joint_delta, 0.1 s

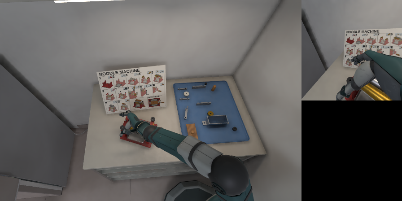R joints -10 26 109 -9 59, 692 151 180, 38 59 -71, 84 -54 -1, 96, tips 15 -12 123, 24 105 124, 6 104 126. Torso joints 567. Base. Camera 306 237 1012, 43 -31 -85, -58 -81 0

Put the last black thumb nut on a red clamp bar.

R500499502497498500t501502501i500497500m500499499 B500500500
